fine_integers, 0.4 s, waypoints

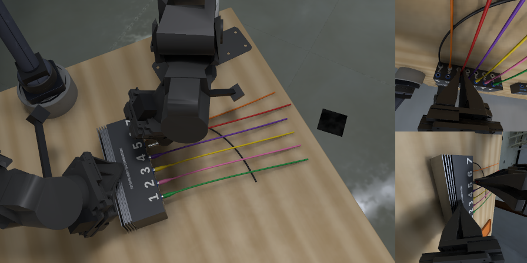R 224 58 58, 1 69 -72, -1 72 69, 0. L 210 151 38, -9 -52 -85, 99 -15 -1, 6. Camera 496 88 643, -41 17 -90, 47 88 -4
22361,5783,5766,-95,29051,11729,0,21037,15063,3768,20583,17799,-6021,557

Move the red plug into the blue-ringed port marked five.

22354,5768,5764,-99,29052,11727,0,20947,14682,3936,20652,17348,-6331,0
